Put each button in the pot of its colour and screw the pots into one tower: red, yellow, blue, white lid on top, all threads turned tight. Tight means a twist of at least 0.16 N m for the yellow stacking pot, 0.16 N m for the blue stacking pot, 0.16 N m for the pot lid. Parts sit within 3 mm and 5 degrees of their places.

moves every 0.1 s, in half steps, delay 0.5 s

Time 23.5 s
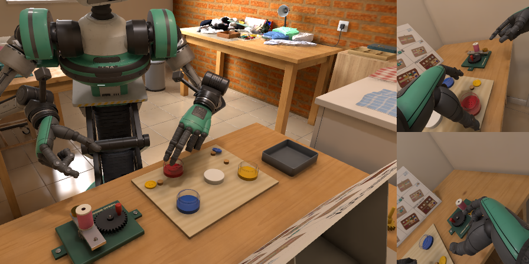C529 R439591387589542483474516405047t515505624i515589625m506544574r490540566l478539560e334599457 L488601414461590481511525596096t516512623i524395624m506394626r490460566l479461560e515608518

L578494493514466485500t500493500m500501500r500500499l500500499
L576494492515468487500t500499500m500502500r501500500l500501500
L576494492515468487500r501500500
L576494492514468488500r500500501
L576496492515466490500r499500500l500499500
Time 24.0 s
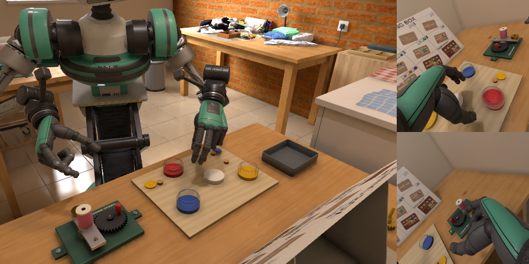C529 R439591387589542483474516405047t515505624i515589625m506544574r490540566l478539560e334599457 L504600413478596481485516598072t515497624i524410626m506409625r490460566l479461560e518605517

L575500493515466490500
L561504494517468491500
L542506493515470492500
L521504495511480494500
hold
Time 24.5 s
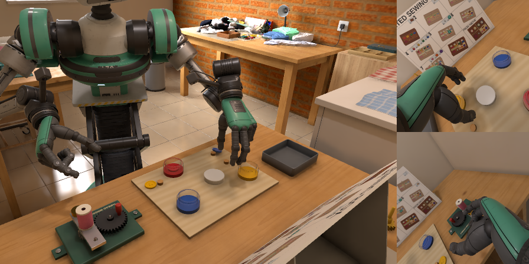C529 R439591387589543483474516405047t515505624i515589625m506544574r490540566l478539560e334599457 L524599411492599489459507591068t515495624i524411626m506411625r490460566l479462560e522599511

hold
hold
hold
L502516510
L503532520
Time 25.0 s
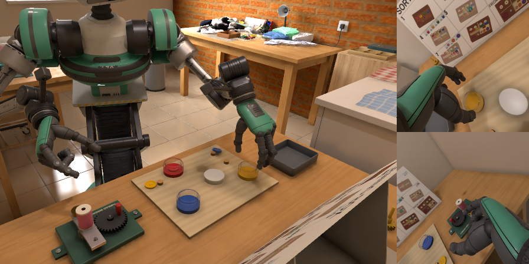C529 R439591387589543483474516405047t515505624i515589625m506544574r490540566l478539560e334599457 L536599410500600500439500579069t515495624i524411626m506411625r490460566l478461560e523593504

L502544518
L500544508t500498500i500502500m500502500
L499538501t500495500i500501500
L500526500t501487500i499505500m500506500r500500498l501500498
Lt500497500i500501500m500501500r501500500l501500500
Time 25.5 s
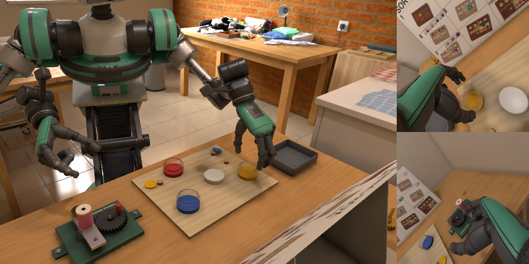C529 R439591387589542483474516405047t515505624i515589625m506544574r490540566l478539560e334599457 L536602411500600500439500579069t515495624i524411626m506411625r490460566l478461560e523594505

L500504500t500503500
Lr500500501
Lt500494500i500506500m500506500
Lt500488500i500511500m500512500
L500498500i500511500m500512500
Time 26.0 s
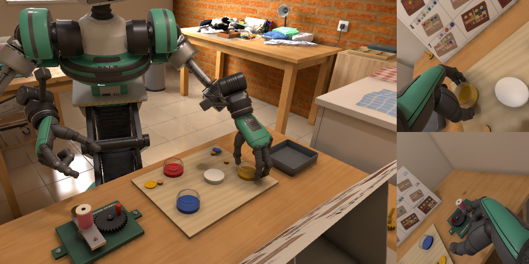C529 R439591387589543483474516405047t515505624i515589625m506544574r490540566l478539560e334599457 L536611413500600500439500579057t515487624i523414626m506415625r490460565l479461559e522598510

Lt500498500i500500499m500501500
Lt501488498i499502499m500503498r500500498l500500498
Lt501477496i499507499m500507498r500500497
Lt502475494i499511499m500511497r500500497l500500497
Lt501477495i499512499m500512497r500500497
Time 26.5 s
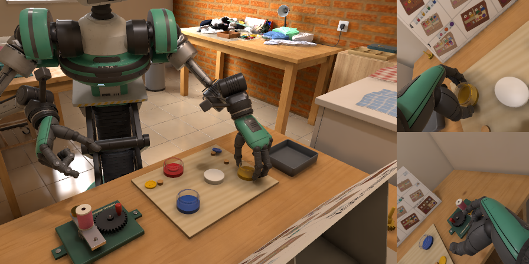C529 R439591387589543483474516405047t515505624i515589625m506544574r490540566l478539560e334599457 L536611413500600500439500579049t515485625i524421626m506421625r490460566l479461560e522598510

Lt502475494i498515498m500515496r500500497l501500498
Lr500500497l501499498
Lm500515497r500500497l501499498
Lm500514497l500500498
Lr500499497l500500498
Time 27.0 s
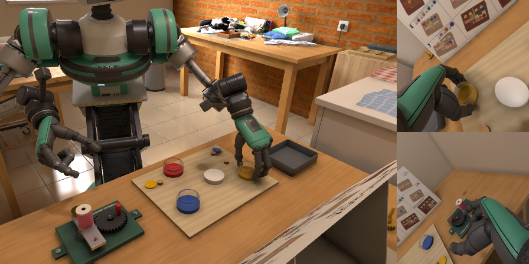C529 R439591387589543483474516405047t515505624i515589625m506544574r490540566l478539560e334599457 L537611413500600500439500579046t515482624i524420625m506420625r490460563l479460557e522598510

L500494500
L500484500
L486474500499498501500i499514498r499499499l500499499
L462466503499496501500
L435464502500496500500
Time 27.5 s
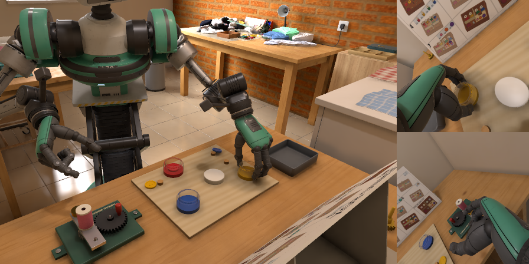C529 R439591387589543483474516405047t515505624i515589625m506544574r490540566l478539560e334599457 L537611413500600500439500579046t515482624i524421625m506421625r490460559l479460554e522598510

L412468503501494499500r500499499l500499499
L400476502500494500500
L397480502500494500500
L398484503501494501500
L398488503501494501500
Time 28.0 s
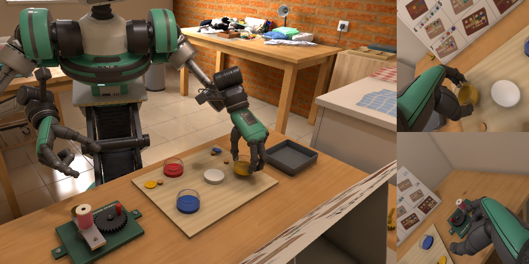C529 R439591387589543483474516405047t515505624i515589625m506544574r490540566l478539560e334599457 L532605413500600500438500578046t515482624i525421625m506421625r490459557l478459552e522597508

L400490502500496500500
L407494500500496500500e464502466
L425498501501494501500e474498473
L449504502e487494482
L472506501e497494492
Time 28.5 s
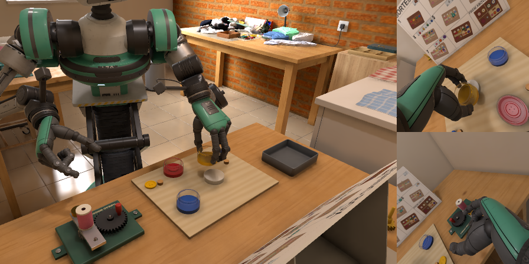C529 R439591387589543483474516405047t515505624i515589625m506544574r490540566l478539560e334599457 L506600413500600500434500575046t515482624i525421625m506421625r490458556l478458551e514599500

L489504500500500500500e503496497
hold
hold
hold
L500502503t503467490i497518497m500517495r500499500
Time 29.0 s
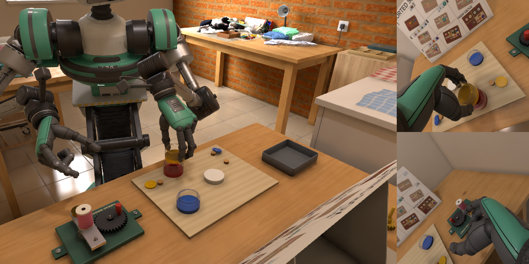C529 R439591387589542483474516405047t515505624i515589625m506544574r490540566l478539560e334599457 L487600413500600500431500572046t515482624i525421625m506421625r490458556l478458551e507600493

L499506504t503465490m500518495
L500510503t503465489i497519496
L500510500t502473493i498514497m500514496
L500506500t501491498i500505499m500505499
Lt500501500i500499500m500499500
Li500498500m500498500
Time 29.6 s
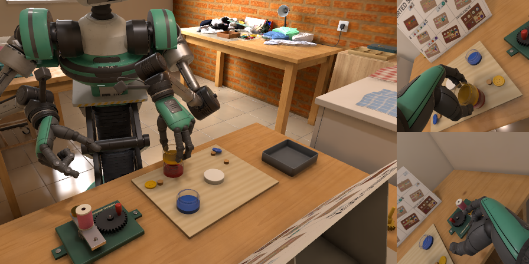C529 R439591387589542483474516405047t515505624i515589625m506544574r490540566l478539560e334599457 L487601414500600500431500572045t515482624i524421625m506421625r490457556l478458551e507599492

Lt500501500i500498500m500498500
Lt500501500i500498500m500498500
Lt500505500i500495500m500495500r500501501l500501501
Li499496500m500496500r500500503l500500503
Li499499500m500499500r500501504l500501504
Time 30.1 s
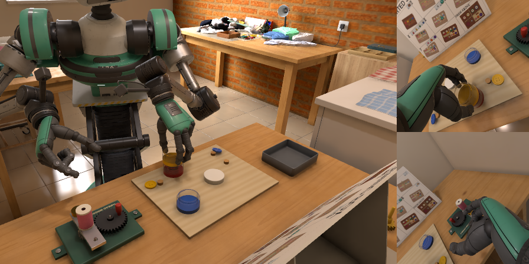C529 R439591387589543483474516405047t515505624i515589625m506544574r490540566l478539560e334599457 L487602414500600500431500572049t515485624i524420625m506421625r490457556l478458551e507600493

Lt500501500i500502500m500502500r500501503l501502506
Lt500499500r500502507l501502506
L500504500t500495500i500502500l501501504
L500508500t500499500r500500502
Lr500500501
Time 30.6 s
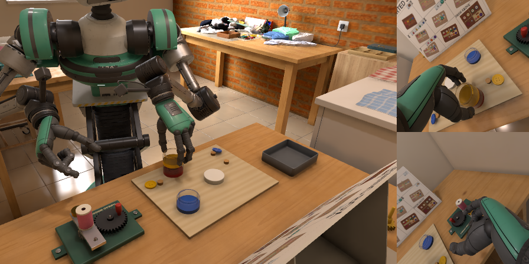C529 R439591387589542483474516405047t515505624i515589625m506544574r490540566l478539560e334599457 L487602414500600500431500572058t515489624i524415625m506415625r490458558l478458553e507600493

Lr500500501
L500500500
Lt500501500
Lt500497500i500503500m500503500
Lt500495500i500505500m500508500
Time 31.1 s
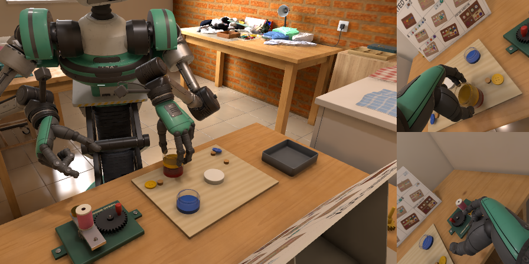C529 R439591387589542483474516405047t515505624i515589625m506544574r490540566l478539560e334599457 L487603414500600500431500572054t515487624i524418625m506417625r490459565l479461559e507600494

Li500505500m500505500
Lt500501500i500505500m500501500
Lt500493499i500502500m500503499
Lt501479497i499508499m500509498r500500498l500500498
Lt503466491i498514497m500515495r500500497
Lt503464490i498517497m500517495l501500497
L501500501t503464489i498519496m500519494r500500497
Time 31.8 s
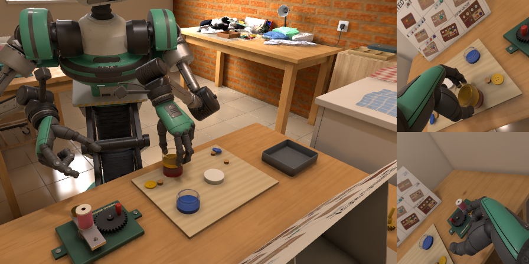C529 R439591387589543483474516405047t515505624i515589625m506544574r490540566l478539560e334599457 L487603414500600500431500572049t515486624i524421625m506422625r490460566l479460559e507601494

L501506501t503465490r500500497l501499498
L500510500r500500497l500500498
L500510500r500500497l500500498
hold
L500510500m500519495r500499497l500499498
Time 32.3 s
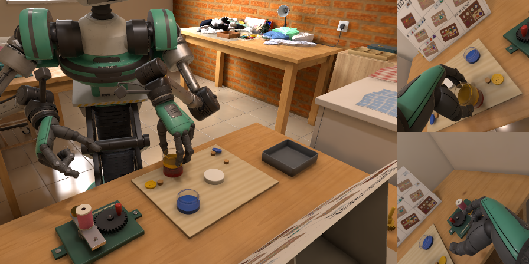C529 R439591387589543483474516405047t515505624i515589625m506544574r490540566l478539560e334599457 L487603414500600500431500572045t515483624i524422625m506422625r490460563l479460557e507601494

hold
L499510501501502501500
L499512501501520501500r499499499l500499498
L499512501503544500500
L500512500501574499500
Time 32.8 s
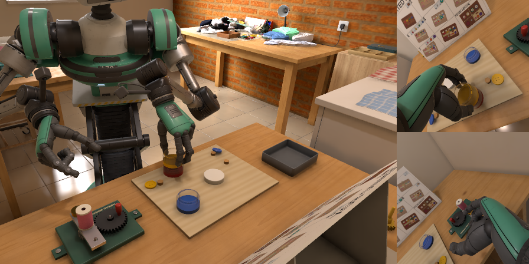C529 R439591387589542483474516405047t515505624i515589625m506544574r490540566l478539560e334599457 L487604414500600499431500572045t515483624i524423625m506423625r490460559l479460554e507601494

L500512500500598500500r500499499
L500512503501610501500
L500512503501614501500
L500514503501614501500
L501512501500614503500
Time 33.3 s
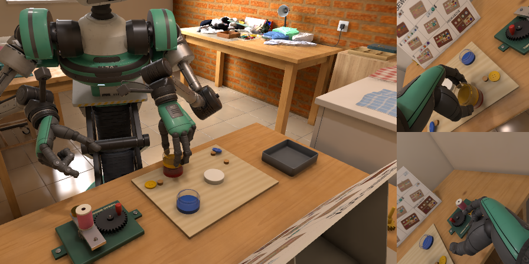C529 R439591387589542483474516405047t515505624i515589625m506544574r490540566l478539560e334599457 L487604414500600500446500584045t515483624i524423625m506423625r490458557l478458551e509601496

L501512501501614501500
L501512501500614500500
L501512501500614500500
L503512500501614501500
L501514499501614501500
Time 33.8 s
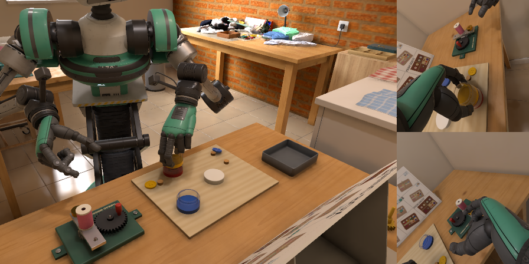C529 R439591387589542483474516405047t515505624i515589625m506544574r490540566l478539560e334599457 L487604414501600500538500593045t515483624i524423625m506423625r490458556l478458551e520597505

L501512499501614501500
L500512500501614501500
L497512500501616501500
L494500495496614504500
L490496490492612509500
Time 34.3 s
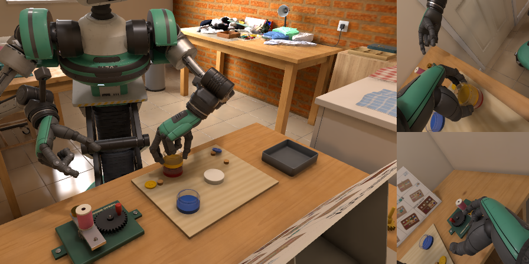C529 R439591387589542483473516405047t515505624i515589625m506544574r490540566l478539560e334599457 L487604414500600500598500519045t515483624i524423625m506423625r490458556l478458551e519589493

L493512496496612504500
L510524507503608494500
L517520511504590490500
L516514507503568494500
L510514501503538500500
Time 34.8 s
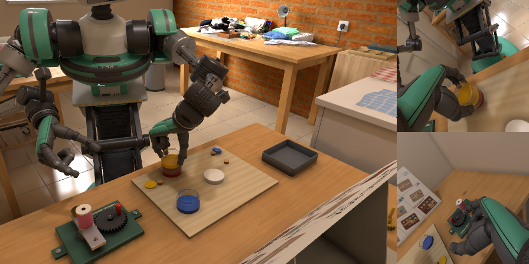C529 R439591387589542483473516405047t515505624i515589625m506544574r490540566l478539560e334599457 L486604413498600498569500428045t516484624i524423625m506423625r490458556l478458551e510567475

L506514500503514500500
hold
hold
L503508500t502481497i499509499m500509498e493490499
L503502500t499500500i500501500m500501500e493484499
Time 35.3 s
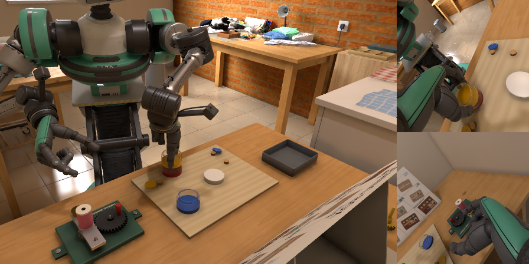C529 R439591387589542483474516405047t515505624i515589625m506544574r490540566l478539560e334599457 L486604414500600499498499400045t514484624i524424625m506424625r490458556l478458551e499546468

L503500500t500501500i500499500m500499500
Lt500501500i500499500m500499500
L499502501500490500500t501501500i500498500m500498500
L499502501500478500500t501502500i500497500m500498500
L499500501501456499500t501508500i499491500m500492500r500500503l500501503
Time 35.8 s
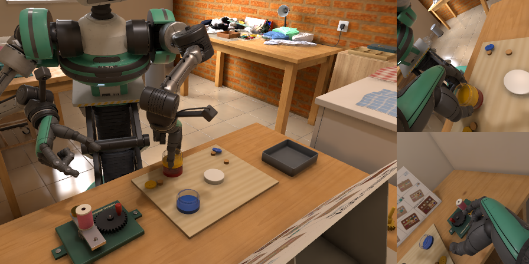C529 R439591387589542483474516405047t515505624i515589625m506544574r490540566l478539560e334599457 L487603414500600500496500400046t514484624i524423625m506423625r490458556l478458551e498544468

L500496500501434499500t501510500i499490500m500490500r500501504
L500496500500414500500t500507500i500494500m500493500r500503504l501502506e542504517
L501496501500400500500t500502500i500498500r500501505
L501496501500394500500l500500503e579488547
L500498503500394500500r500500504l500500502
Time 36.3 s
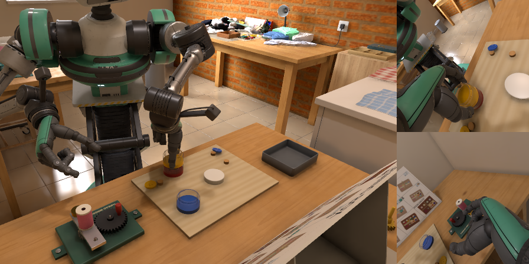C529 R439591387589542483474516405047t515505624i515589625m506544574r490540566l478539560e334600457 L487604414500600500506500400053t514488624i524420625m506420625r490458556l478458551e498543468

L500498503500394500500r500500502l500500502
L499498501500394500500r500500502
L499498501500394500500
L500500503500394500500
L500500503497392500500m501500500e555470585
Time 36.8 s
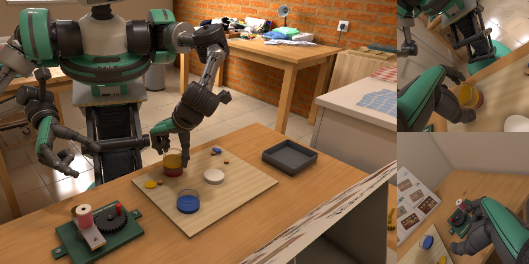C529 R439591387589542483474516405047t515505624i515589625m506544574r490540566l478539560e334599457 L487603413501600500577500436069t515496624i524412625m506412625r490459563l478460557e510544474

L499500501497394500500
L497498503499402501500
L497498503500410500500e501436540
L499498501500420500500
L497500500501430499500e460406501
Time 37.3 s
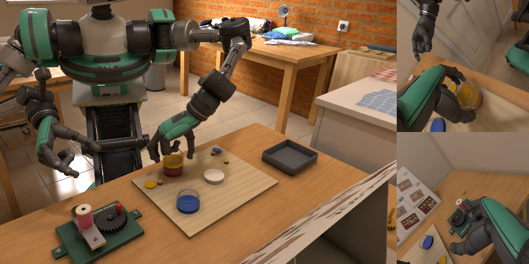C529 R439591387589542483474516405047t515505624i515589625m506544574r490540566l478539560e334599457 L487603414501600501597499524069t515496624i524412625m506412625r490459566l478460559e530541492

L499500501501438499500e450410492
L500498503501440499500e457436490
L500502503501438499500e479472494
L500502500500434500500e495502490
L500498497499430499500e507524484
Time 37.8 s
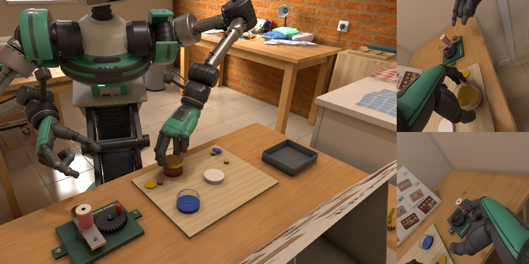C529 R439591387589543483474516405047t515505624i515589625m506544574r490540566l478539560e334600457 L487603414500600500550500586069t515495624i524412625m507412625r490459566l478460559e534527505

L499498499499418499500e510546471
L499498499500404497500e503558453
L501500499501396499500e482552437
L501500499501394499500
L499500501501408499500
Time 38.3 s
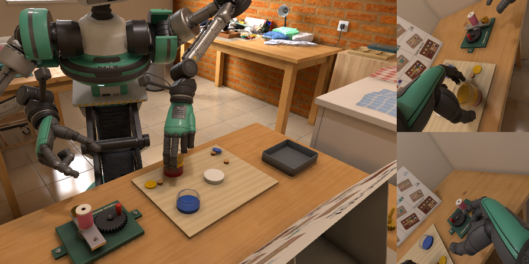C529 R439591387589542483474516405047t515505624i515589625m506544574r490540566l478539560e334599457 L487603414500600501498499600069t515495624i524412625m507412625r490459566l478460559e526515503

L496500502501430499500
L499500501501460499500
L500500500501484499500
hold
hold
